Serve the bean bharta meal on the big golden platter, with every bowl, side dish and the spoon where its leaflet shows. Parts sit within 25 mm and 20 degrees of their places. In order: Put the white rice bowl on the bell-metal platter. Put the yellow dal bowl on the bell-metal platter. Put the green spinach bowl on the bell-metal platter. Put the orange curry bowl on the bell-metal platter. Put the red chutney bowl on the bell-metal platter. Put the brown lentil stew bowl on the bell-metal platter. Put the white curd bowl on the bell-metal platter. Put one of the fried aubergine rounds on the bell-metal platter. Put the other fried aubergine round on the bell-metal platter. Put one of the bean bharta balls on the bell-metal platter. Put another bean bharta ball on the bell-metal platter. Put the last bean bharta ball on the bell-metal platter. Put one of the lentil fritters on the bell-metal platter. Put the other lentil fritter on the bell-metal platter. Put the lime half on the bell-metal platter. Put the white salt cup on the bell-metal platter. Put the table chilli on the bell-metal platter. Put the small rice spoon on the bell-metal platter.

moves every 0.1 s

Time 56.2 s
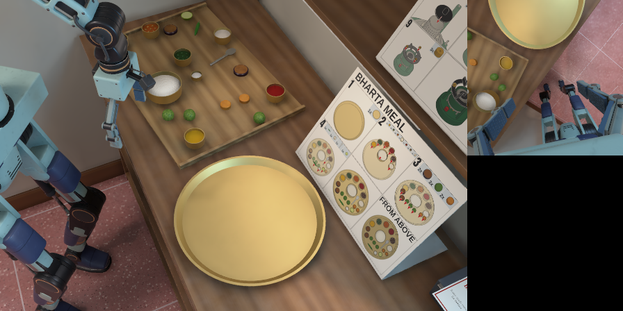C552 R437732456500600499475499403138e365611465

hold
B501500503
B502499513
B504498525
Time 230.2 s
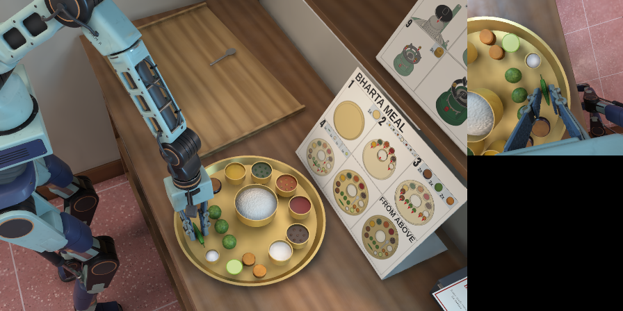C552 R475783414507599486409500458021e429643454

hold
R499497500
R499490501
R500481505
R501475512
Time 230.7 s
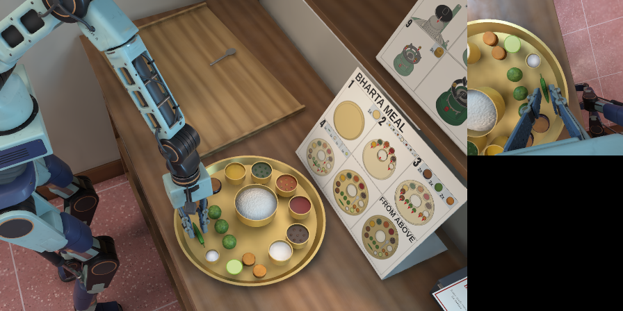C552 R475779414507599486409500458022e426640455

R502476526500497501500
R503483540501492501500
R504490549501488501500
R504495551501484501500
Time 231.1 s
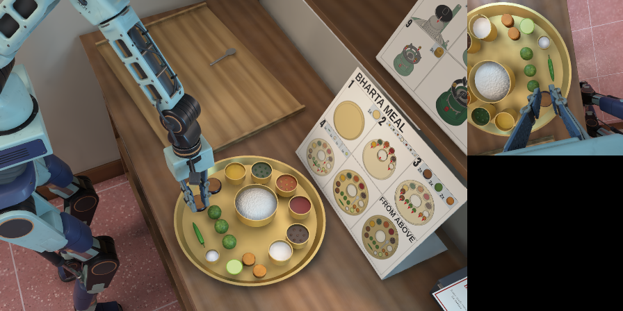C552 R476771430508599487414500449022e421634464

R504499551501482501500
R504500550502481501500
R504500550502481501500
R504500549501481501500
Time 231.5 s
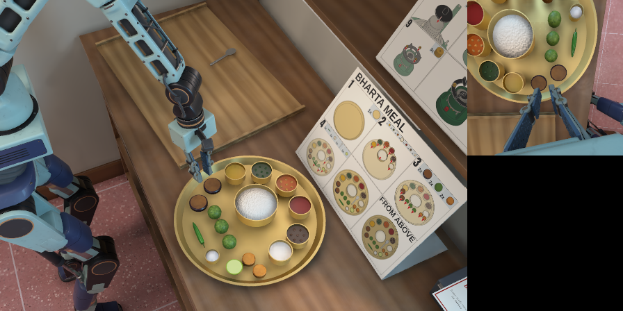C552 R478771452509599492432500427022e419632472

R504500549501481501500
R504500550502481501500
R504500549501482501500
R504500550501482502500
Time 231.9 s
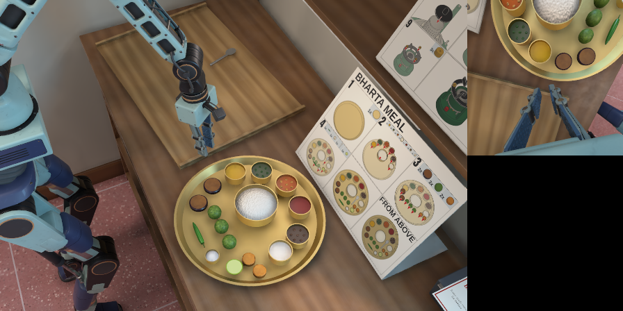C552 R479771473509599495455500411022e419632479

R504500550501481502500
R504500549501481501500
R503500550501481501500
R504500550501482501500
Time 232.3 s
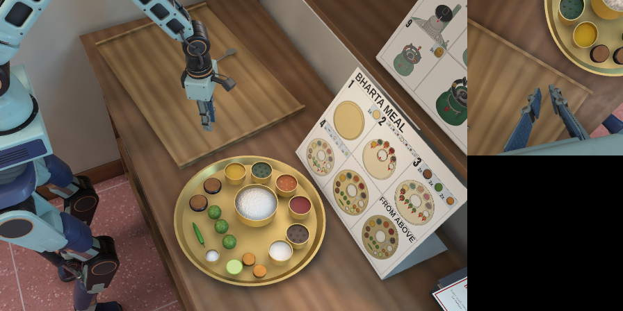C552 R481771495508600498482500402022e420634486

R504500549501482502500
R503500548501482502500
R504500550501481501500
R504500550500481501500
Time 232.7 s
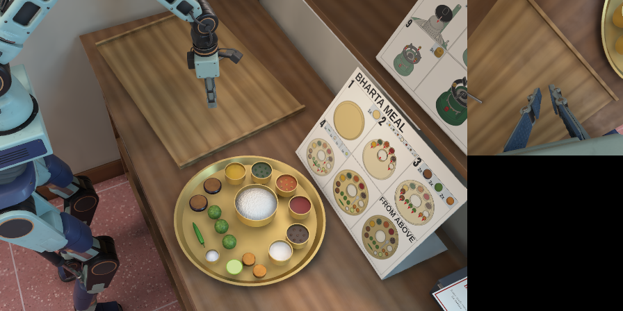C552 R483771517505600500510500400022e422638493

R504500550500481501500
R504500549501481501500
R504500549501482501500
R504500550500482501500
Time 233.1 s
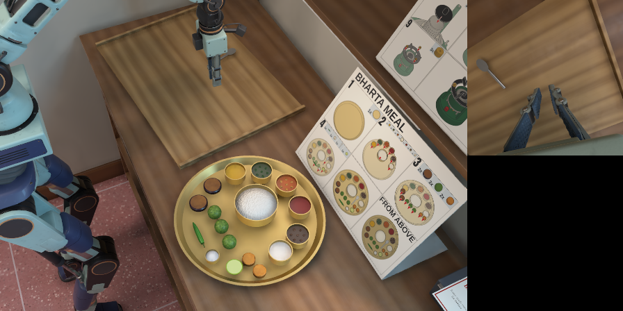C552 R484771539502600501537500407022e425645501

R504500549500481501500
R504500549500481501500
R504501549500483501500
R504502548500485500500
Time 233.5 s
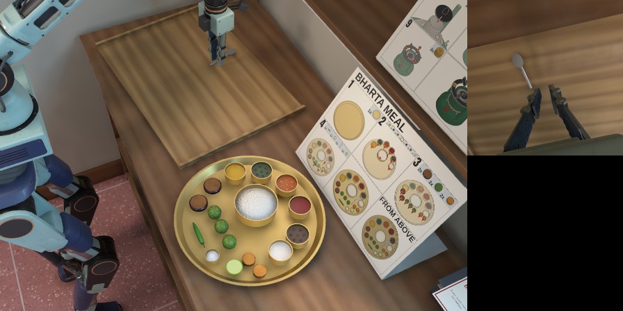C552 R486771560500600500561500421022e428657510

R503502540500489500500
R503502528
R502502516501499500500
hold
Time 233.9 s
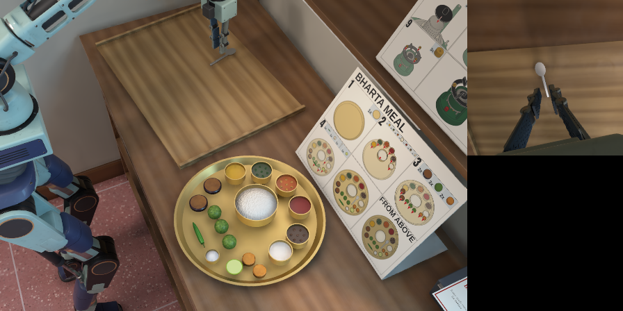C552 R487772574499600500569500427022e429667518

hold
hold
hold
R500508500500500500503
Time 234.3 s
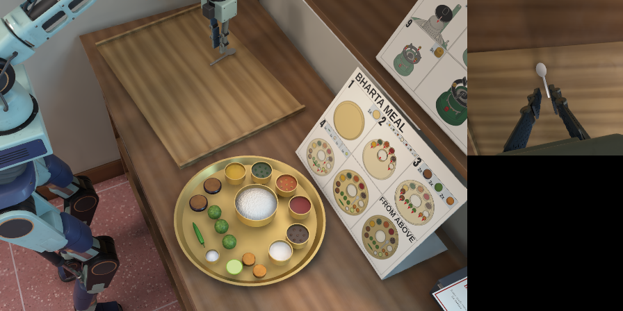C552 R487772574500600500569501427022e429667518

R500516500500501500503
R500523500500501500503
R500523500
R500517500
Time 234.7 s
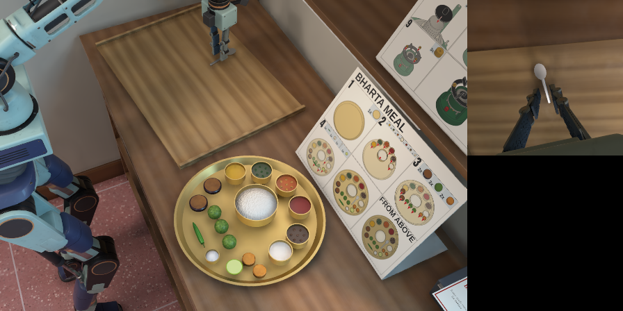C552 R487779574499600500568501427025e430672519

R500510501
R500505501500500499500
R500504500
R500504500
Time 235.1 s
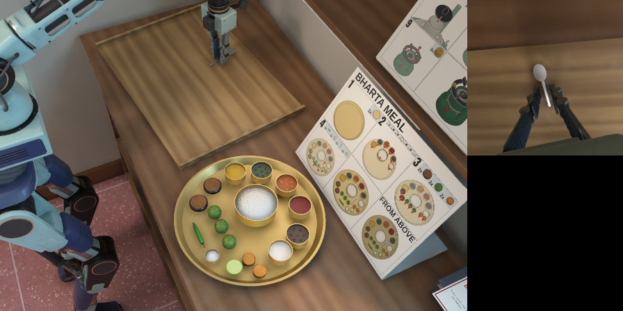C552 R487783574500600500568500427025e430673519

hold
hold
R500503500500500500475
R500501500
hold
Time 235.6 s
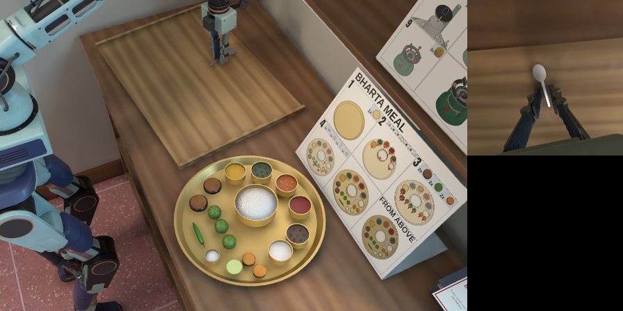C552 R487783574501600500568499427017e430673520

hold
hold
hold
R500492500
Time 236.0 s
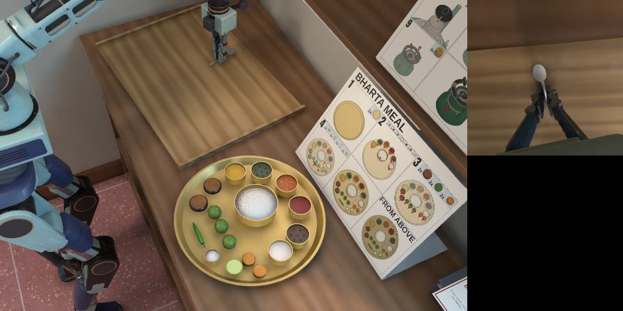C552 R487783574500600500568500427007e430673520

R500484499500500501500
R500481493
R502483485
R504487471
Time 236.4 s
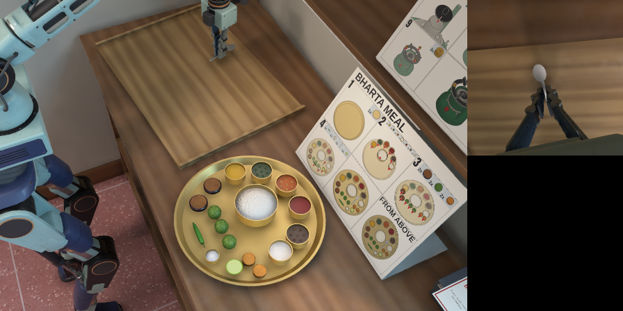C552 R487777571500600500568500427007e429667517

R506491458500501500500
R507494450500502500500
R508495446500503500500
R507496446499503500500e504481468
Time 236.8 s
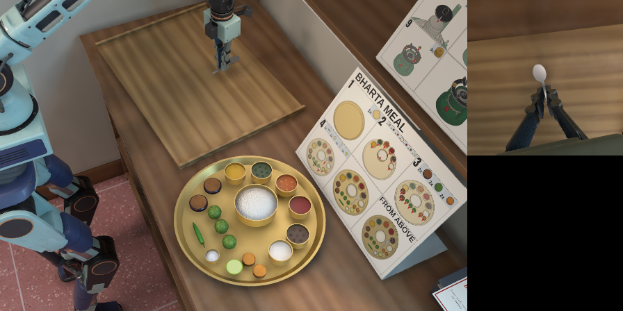C552 R490773550500600501566500425007e430656505

R507496446499503500500e504484468
R508496446500503500500e502485470
R507496447500503501500
R508496446499503501500
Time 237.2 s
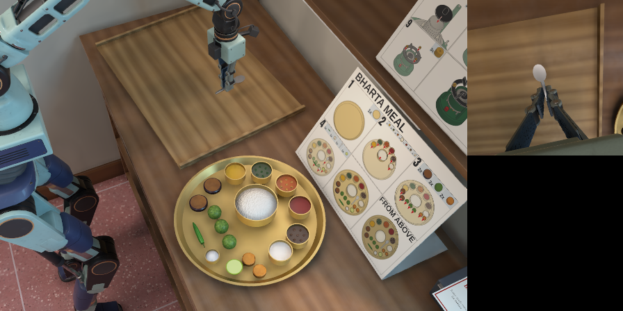C552 R493772527500600501563501422007e431649491

R508496446499503500500
R508496446500503500500
R507497446500504500500
R507497447499504500500
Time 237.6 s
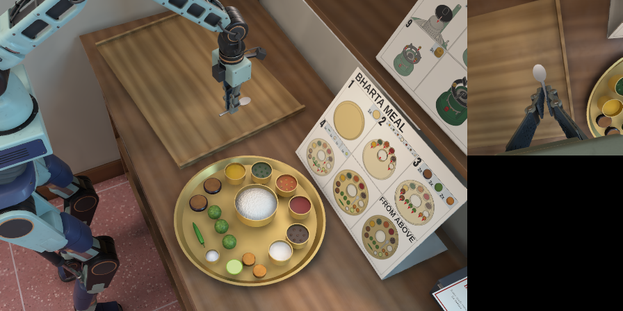C552 R496770506500600501559501419007e432646479

R508496446499503500500
R508496446500503500500
R508496446500503500500
R508496446499503500500
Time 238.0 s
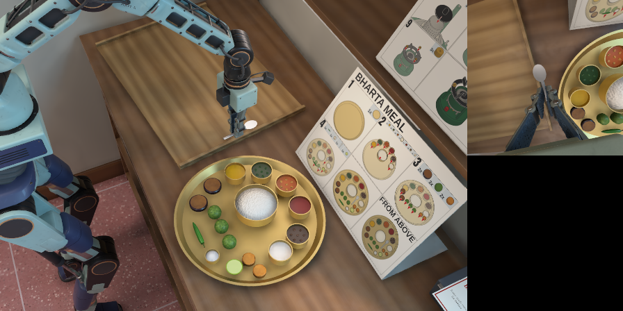C552 R500768480499600500555501416007e431644468

R508496446499503500500
R508497446500504499500
R507497446500504499500
R507496446500503500500
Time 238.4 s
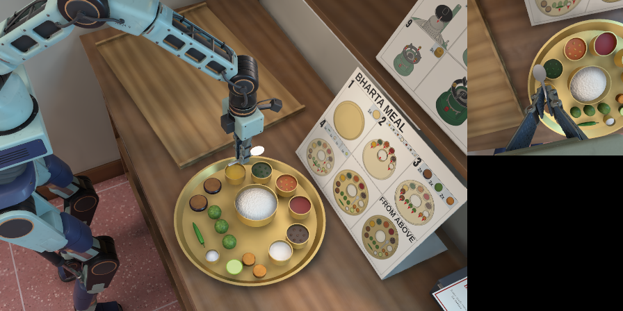C552 R503767456500600500550500413007e431646456

R508496446500503500500
R508496446499503500500
R507497447499503499500
R508498446500503499500
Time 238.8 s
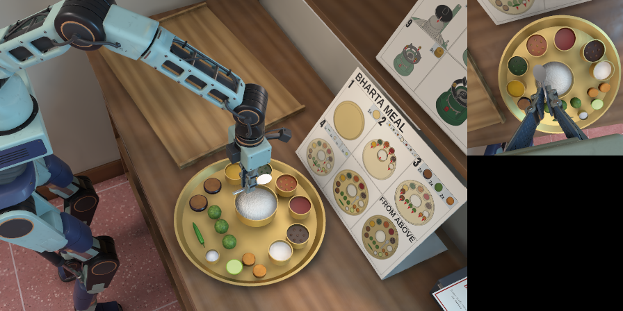C552 R506765435499600500547500412007e432650446

R508502446500503500500
R508510449500503500500
R506520456499503499500
R504531470
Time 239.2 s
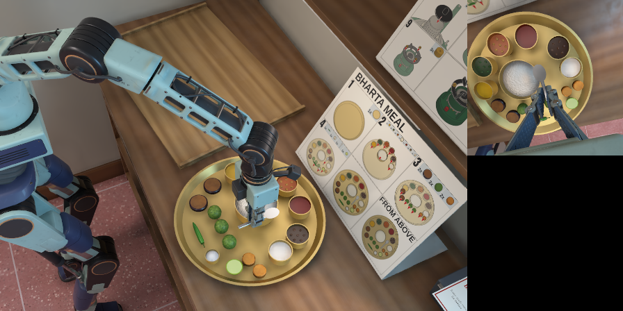C552 R510769411499600500542501409007e435661435

R503537483
R502532493
R501521498
R500511500
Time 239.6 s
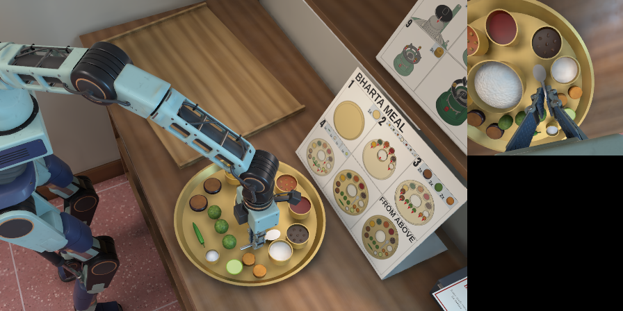C552 R511782406500600500542500409007e437671432

R499507501
hold
hold
R500500500501500500500
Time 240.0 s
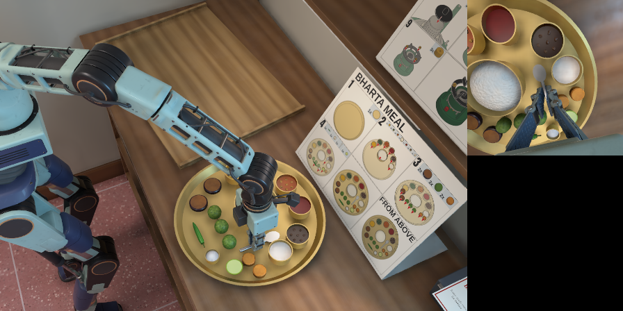C552 R510784406500600499542499409007e438671432

hold
hold
R500500500500500500510
hold
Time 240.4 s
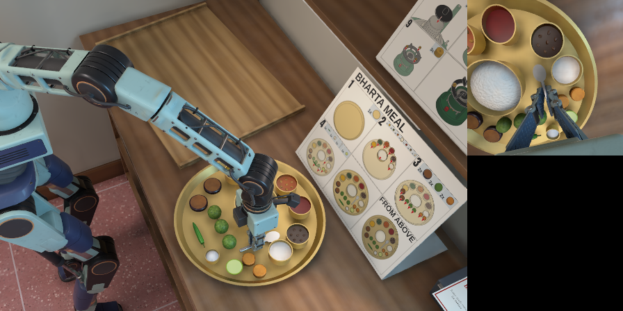C552 R510784406500600500542500409008e438672432

hold
hold
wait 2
R501500500
R501495500
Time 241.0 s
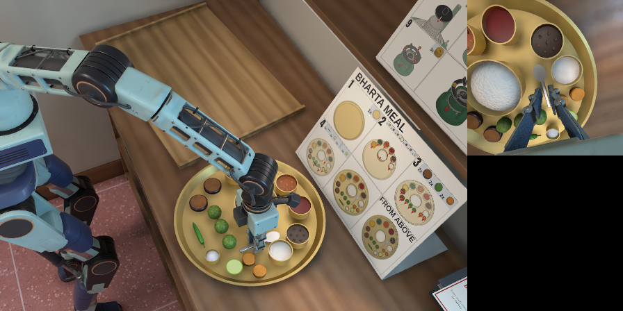C552 R510784406500600500542500409017e438672432

R500487500
R500476500
R500468500
R500464500
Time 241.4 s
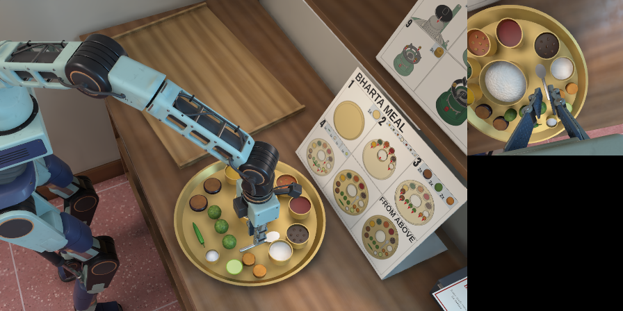C552 R511775406500600500542500409017e436666433

R500465500
R500474500
R500483500
R500493500
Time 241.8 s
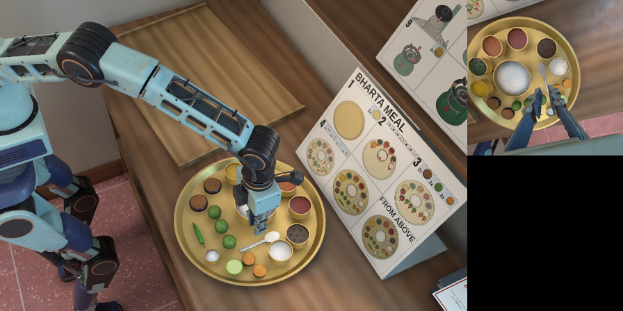C552 R511763406500600500542500409017e433660434

hold
hold
R500500500
hold
R500496500500500500540
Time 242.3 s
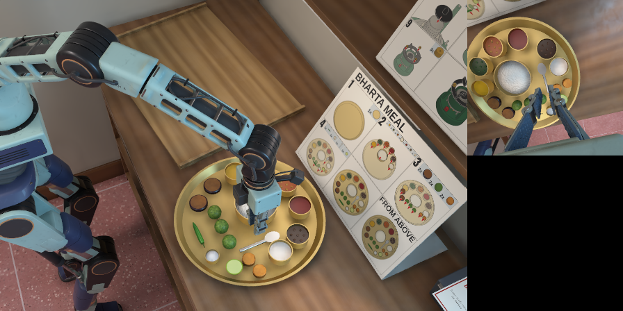C552 R511762406500600500542500409017e433660434

R499488500500500500540
R495476501500500500540
R489465503500500500540
R482457505500500500540
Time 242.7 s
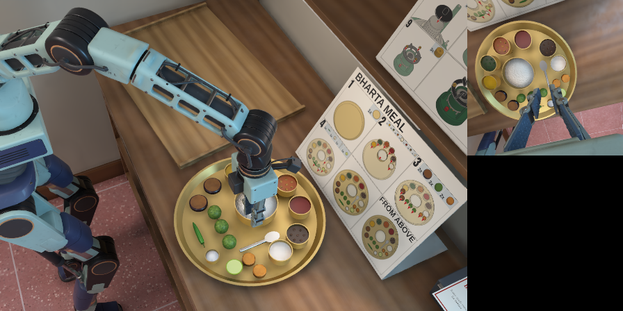C552 R508753407500600500542500409024e430654435

R474456506500499501540
R469459507500499501540
R466464508500500501540
R469472508500500501540e471470507
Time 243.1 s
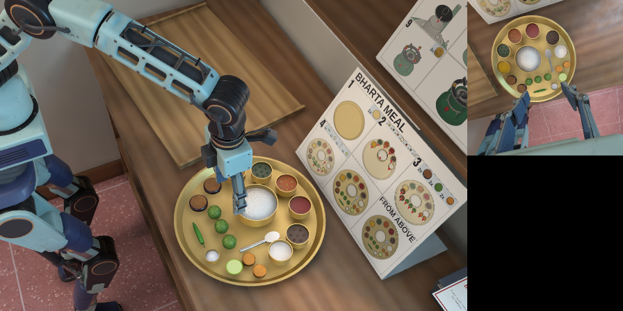C552 R494734410500600500542500409085e417637439

R477482506500500501540
R487491502500500501540
R495497501500500501532
hold
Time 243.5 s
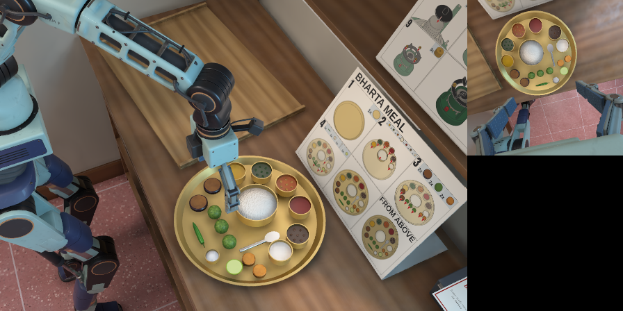C552 R489730411500600499542500409134e411631441

hold
hold
hold
hold
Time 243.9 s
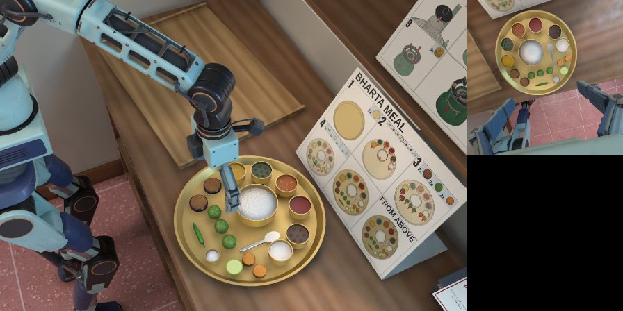C552 R489730411499600500542500409138e411631441

hold
hold
hold
hold
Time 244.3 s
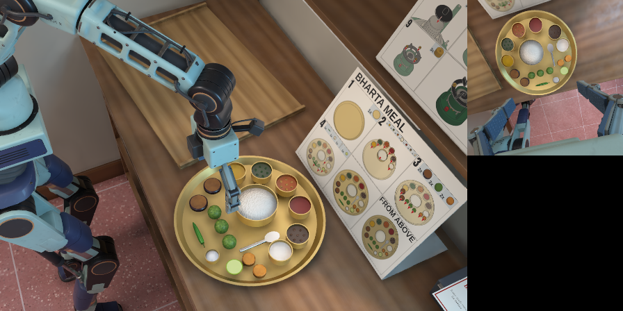C552 R489730411499600500542500409138e411631441

done
